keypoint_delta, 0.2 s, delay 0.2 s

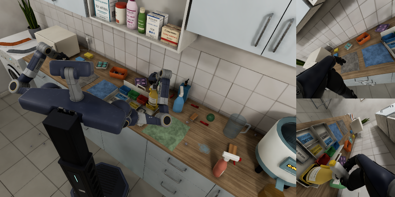R 111 932 1118, 23 91 34, -82 -1 57, 19, tips 14 29 124, 24 62 126, 6 63 125, -11 43 56, -22 42 51. L -578 855 1182, 0 100 0, -26 0 -96, 96, tips 15 12 123, 24 -105 124, 6 -106 125, -10 -40 66, -21 -38 60. Base. Camera 1197, 5 70 72, 100 -7 0

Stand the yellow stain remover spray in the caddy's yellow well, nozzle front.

R498530501489499506514499490t502521493i498489496m500490496r500500500l501500501 L500500499500500501500499501t500500500i500500500m500500500r500500500l500500500 B500500500
